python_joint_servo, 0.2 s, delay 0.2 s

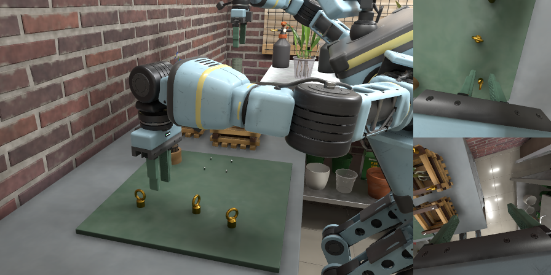R joints 158 41 -104 80 -64 106 -140, 534 -284 287, 0 0 -100, 0 -100 0, 110. L joints 133 66 -98 84 -85 94 8, 532 481 86, -1 -1 -100, 16 99 -1, 30. Torso joints 357. Base. Camera 253 1066 433, 27 -89 -36, -96 -29 0
right.servo_j([2.761, 0.716, -1.809, 1.401, -1.120, 1.851, -2.452])
right.gripper.move(0.110)
left.servo_j([2.328, 1.154, -1.713, 1.460, -1.482, 1.646, 0.137])
left.gripper.move(0.030)
torso.move(0.357)
base.move(0.000, 0.000, 0.000)

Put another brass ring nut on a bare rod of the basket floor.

left.servo_j([2.296, 1.152, -1.720, 1.452, -1.501, 1.604, 0.166])
